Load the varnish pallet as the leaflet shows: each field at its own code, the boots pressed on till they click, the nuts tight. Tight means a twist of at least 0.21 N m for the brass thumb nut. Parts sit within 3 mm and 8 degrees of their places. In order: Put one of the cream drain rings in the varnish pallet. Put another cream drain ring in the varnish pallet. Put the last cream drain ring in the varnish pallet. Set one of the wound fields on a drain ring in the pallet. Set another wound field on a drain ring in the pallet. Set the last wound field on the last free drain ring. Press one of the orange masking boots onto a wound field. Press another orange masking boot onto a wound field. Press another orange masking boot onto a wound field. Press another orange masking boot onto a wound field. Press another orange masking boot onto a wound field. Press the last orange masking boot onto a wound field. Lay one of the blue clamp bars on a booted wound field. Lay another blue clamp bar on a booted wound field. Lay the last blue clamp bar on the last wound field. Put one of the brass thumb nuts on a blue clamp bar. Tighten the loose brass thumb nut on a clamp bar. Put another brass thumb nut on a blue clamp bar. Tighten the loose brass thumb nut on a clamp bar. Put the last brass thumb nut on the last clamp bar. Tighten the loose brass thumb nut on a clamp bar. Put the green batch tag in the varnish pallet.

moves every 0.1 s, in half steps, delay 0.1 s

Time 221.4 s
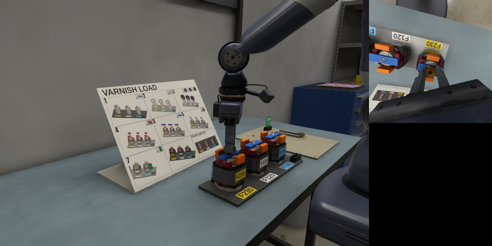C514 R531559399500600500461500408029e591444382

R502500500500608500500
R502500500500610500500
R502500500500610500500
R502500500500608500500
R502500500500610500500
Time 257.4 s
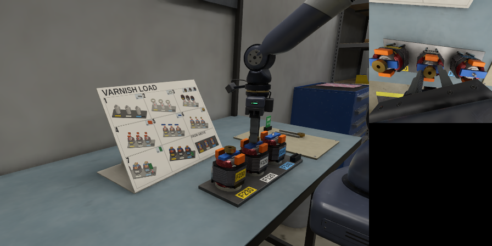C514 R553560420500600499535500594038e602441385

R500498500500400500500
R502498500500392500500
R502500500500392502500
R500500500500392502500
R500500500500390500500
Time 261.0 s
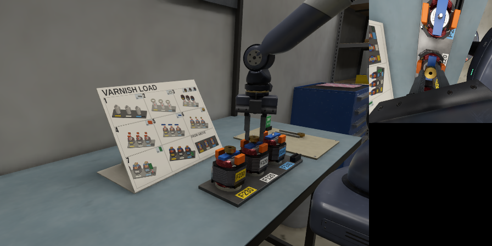C514 R552559420501600500590499457029e601441385

R500500500500608500500
R500500502500610500500
R500500502502610500500
R500500502502610500500
R500500502502610500500
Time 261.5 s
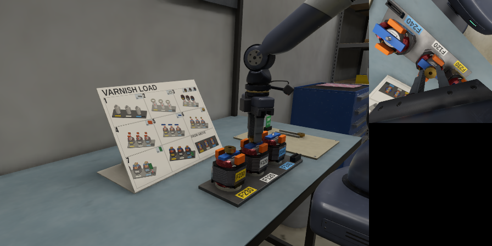C514 R553560420501600500508500400029e601441385

R500500502502608500500
R500500502502608500500
R499500504502610500500
R499500504500610500500
R501500504500608498500
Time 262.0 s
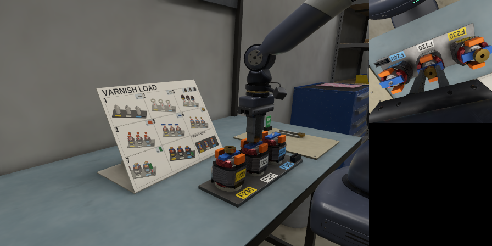C514 R553560420500600499418500443029e602441385

R501500504502608498500
R501500504502608498500
R501500504502608498500
R501500504502608498500
R501500504502608498500
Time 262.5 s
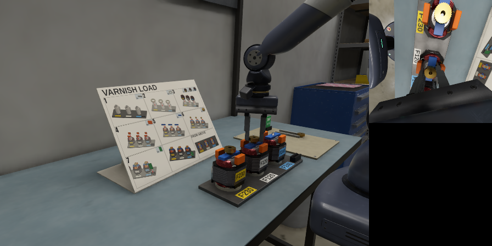C514 R552560420500600500409500542029e601442385

R501500504500608498500
R503500505500610500500
R504500503502610500500
R504500503502610498500
R504500503500608498500
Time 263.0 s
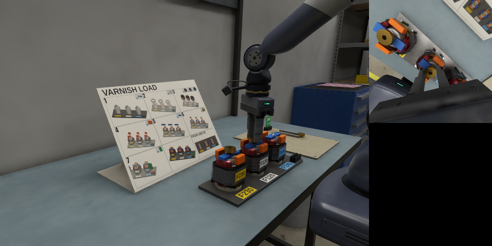C514 R552560420500600500480500598029e601442385

R504500503500584498500
R504500503500542498500
hold
hold
R504500503502498500510
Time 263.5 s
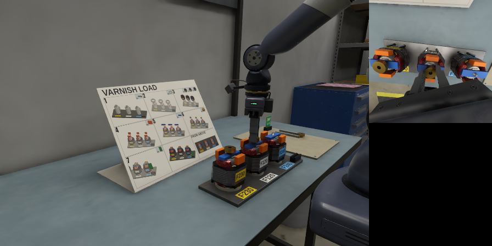C514 R552560420500600499538500592029e601442386

R504500503502498500509
hold
hold
R500498500500492500500
R500498500498454500500
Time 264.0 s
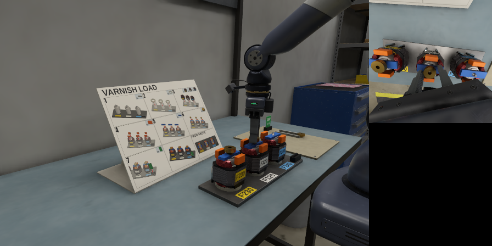C514 R553560420500600500537500593038e601442385

R502500500498412500500
R502500500500394500500
R500500500500392500500
R500500500500392500500
R502500500500390502500
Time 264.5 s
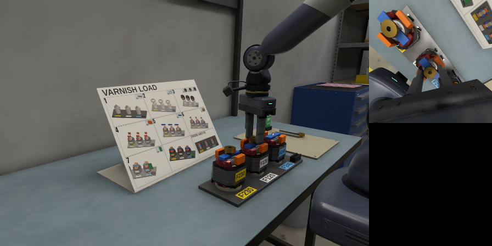C514 R552560420501600500454500589038e601442386

R502498500500392502500
R502498500500392500500
R500500500498392500500
R500500500498390500500
R502500500500392500500
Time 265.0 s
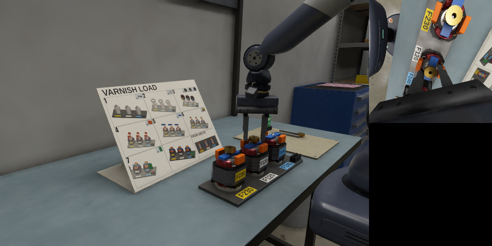C514 R552560420500600500400501505038e601442386

R502498500500392500500
R502498500500390500500
R500500500500390502500
R500500500498390500500
R502500500500392500500
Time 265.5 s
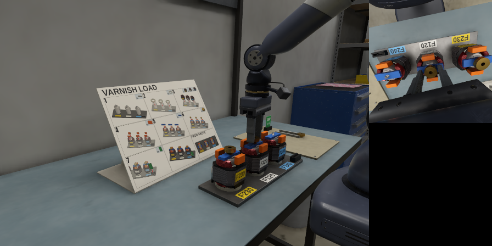C514 R552560420500600500445500417038e601441385

R502500500500390500500
R502498500500390500500
R500500500500392500500
R500500500500390500500
R502500500498390500500
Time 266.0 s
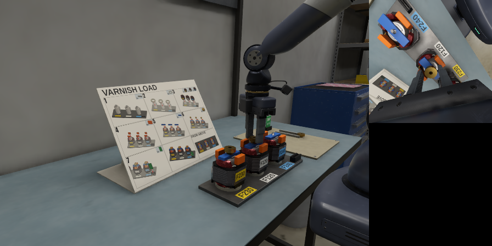C514 R552560420501600500544500410038e601442385

R502498500498390500500
R502498502500390502500
R500500500500398502500
R502500500500436500500
hold
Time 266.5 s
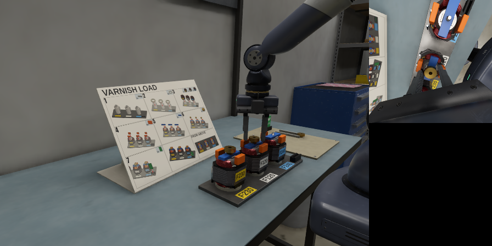C514 R552560420500600500599500486038e601442385

hold
R500500500500500500482
hold
hold
hold
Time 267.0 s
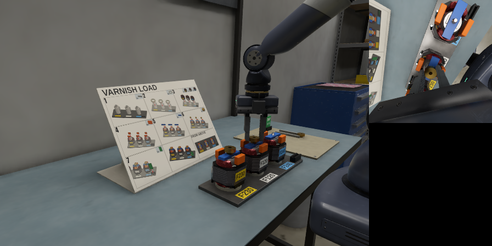C514 R552560420501600500600499490029e601442386

R502498500500508500500
R502498500500548500500
R502500500500588500500
R502500500500606500500
R500500500500608500500
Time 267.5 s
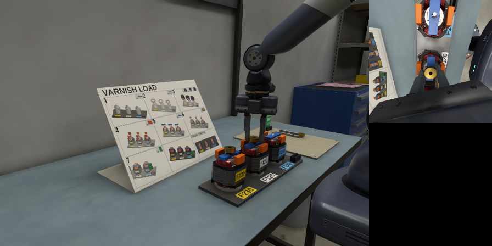C514 R553560420501600500585499448029e601442386

R500500500502608500500
R500498502502610500500
R500498502500610500500
R500500502500610500500
R500500502500610500500
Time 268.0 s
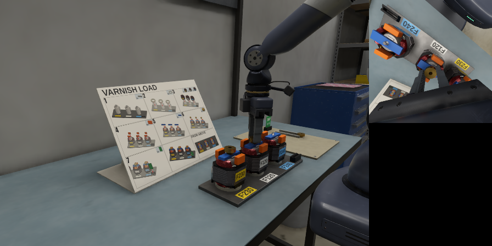C514 R553560420501600500509500400029e601442385

R500500502500610500500
R499500504502610500500
R499500504502610500500
R499500504502610500500
R501500504502608498500
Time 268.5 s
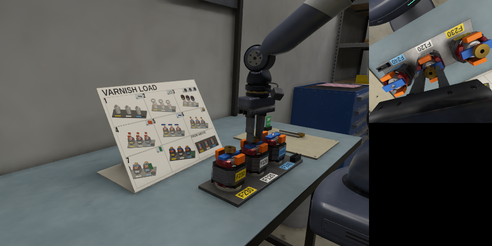C514 R553560420500600500413500451029e601442385

R501500504500610498500
R501498504502610500500
R501498504502608500500
R501498504502608498500
R503498505500610498500
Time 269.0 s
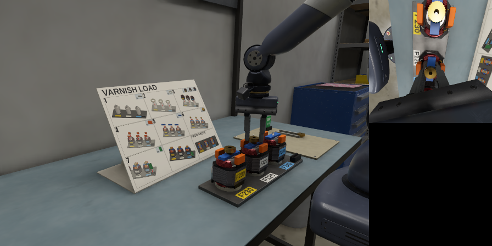C514 R552560420500600500413500550029e601442385

R503498505500610500500
R503498505502608498500
R504498503502610498500
R504498503500610498500
R504498503500600500500
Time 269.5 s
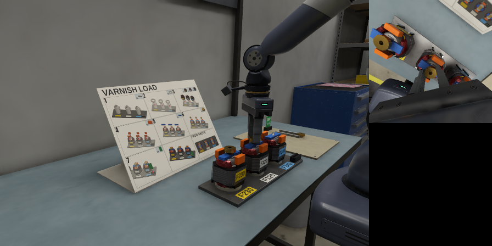C514 R552560420500600500500500600029e601442386

R504498503500564500500
hold
hold
hold
R504498503500500498510
R504498503500500498509
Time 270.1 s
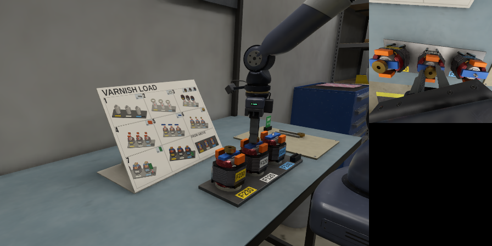C514 R552560420500600500538500593029e601442386

hold
hold
R500500500500476500500
R500500500500434502500
R502500500500406502500
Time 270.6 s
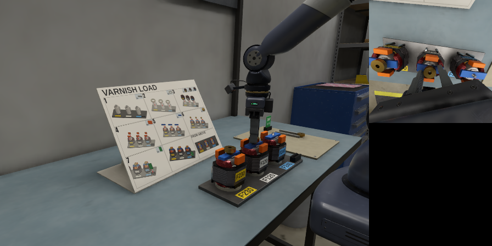C514 R552560420501600500531500595038e601442386

R502500500500396500500
R502500500500396500500
R500500500500394500500
R502498500500396500500
R502498500498396500500
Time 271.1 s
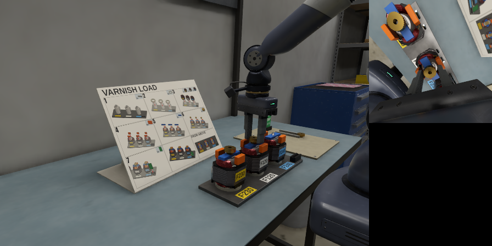C514 R552560420501600500441500581038e601442386

R502500500498396500500
R500500500500396502500
R500500500500398502500
R502500500500398500500
R502500500500396500500
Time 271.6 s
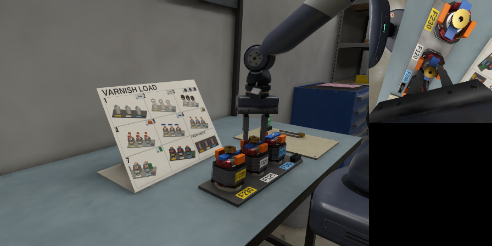C514 R552560420500600500400500504038e601442386

R502498500500396500500
R502498500500398500500
R500500500500396500500
R500500500498396500500
R502500500498396500500
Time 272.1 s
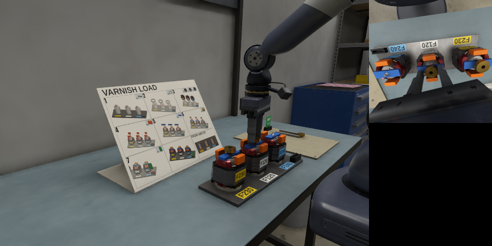C514 R552560420500600500450500414038e601442385

R502500500500396500500
R500498500500396500500
R500498500500396500500
R502500500500396502500
R502500500500398502500
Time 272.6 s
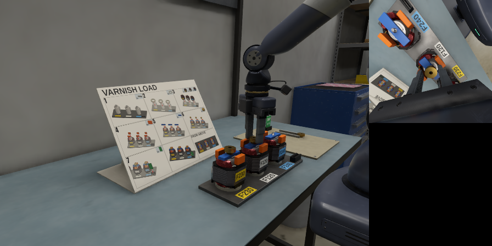C514 R552560420501600500545499411038e601442386

R502500500500396500500
R500500500500418500500
R500498500500462500500
hold
hold
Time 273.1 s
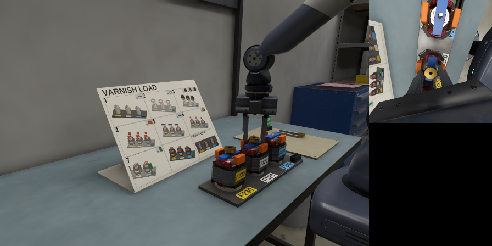C514 R552560420501600500594499466038e601442386

R502500500500500500482
hold
hold
hold
hold
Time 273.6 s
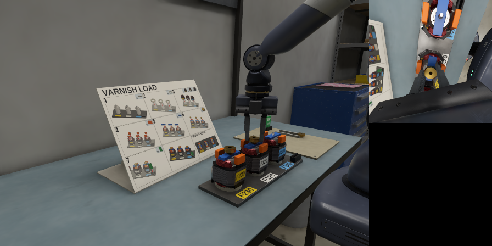C514 R552560420501600500594499467029e601442386

hold
R502500500500524500500
R502500500500564500500
R502500500500592500500
R500500500500600500500
R500500502500602500500
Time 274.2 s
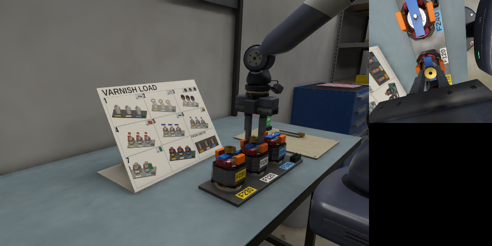C514 R553560420501600500566500425029e601442386

R500500502500604500500
R500500502500602500500
R500500502500600500500
R500500502500600498500
R500500502500602498500
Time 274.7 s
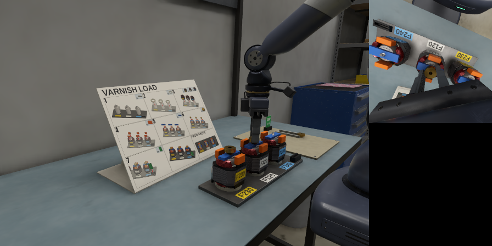C514 R553560420500600500475500403029e601442386

R499500504502602500500
R502500502502602500500
R502500502500602500500
R502500502500602500500
R502500502502602498500
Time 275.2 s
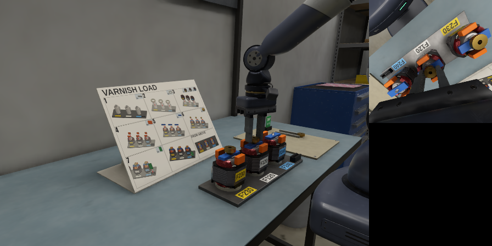C514 R552560420500600499407500464030e601442386

R502500500502604498500
R502500500500604500500
R502500500500604500500
R500498500500602500500
R500498500500604500500
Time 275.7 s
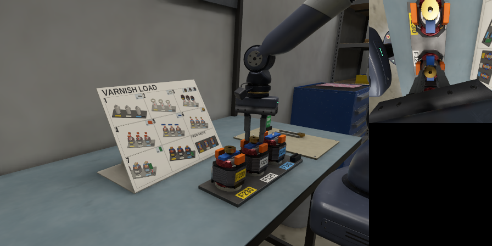C514 R553560420500600500418500557030e601442386

R500498500500604500500
R500500502500604498500
R500500502500596498500
R500500502500588500500
R500500502500568500500
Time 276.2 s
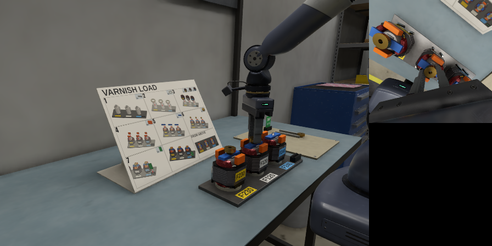C514 R553560420501600500497500600030e601442386

R500498502500544500500
R500498502500524500500
R502500502502512500500
hold
R502500502
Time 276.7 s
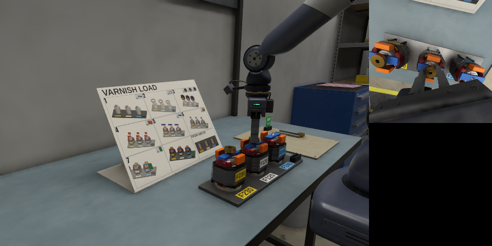C514 R552560420500600500526500596029e601442386

R502500502500500500500
hold
hold
R502500502500500500513
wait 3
R502488500
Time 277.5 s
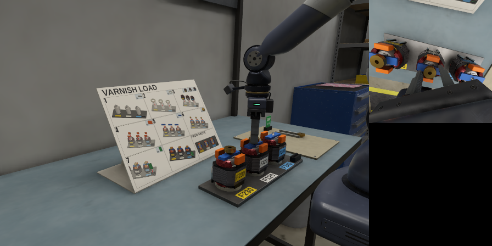C514 R553560420500600500527500596042e601442386

R504466503500498500500
R517456521500488500500
R543462549500476500500
R563480570500472500500
R568498577500472500500
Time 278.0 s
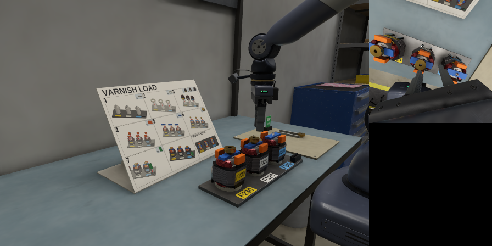C514 R559552427500600500515500599042e607441383

R571514579500472500500
R571522579500472500500
R569524579502472498500
R569526579502474498500
R571526579500474500500
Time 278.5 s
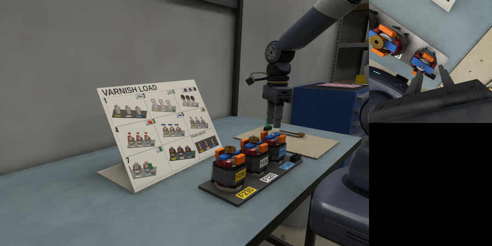C514 R578556448500600500489500599042e607442391

R571526579500474500500
R571528579502474498500
R569528579502474498500
R569526579502474498500
R570526577500474498500
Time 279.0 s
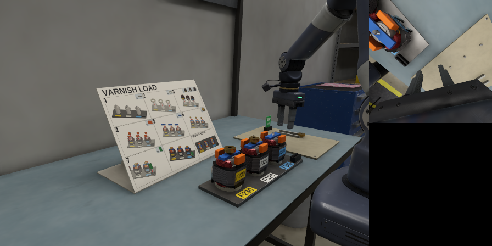C514 R597563470500600499465501594042e608446408

R570526577500474500500
R570526577502474500500
R570526577502474498500
R570526577500474498500
R568526577500474500500
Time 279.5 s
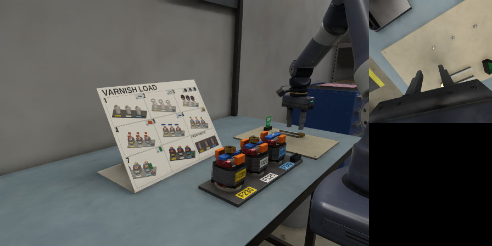C514 R616570491500600499443501582042e615455426

R566524574502476500500
R554520560502480500500
R535514539500486498500
R519506521500492498500
R509502509
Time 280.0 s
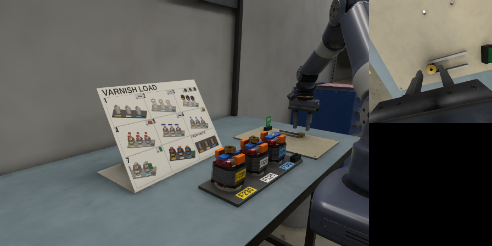C514 R629576507500600499429501571042e622466439

R504500503502500500500
R502500500
hold
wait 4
R498498498
R499498496
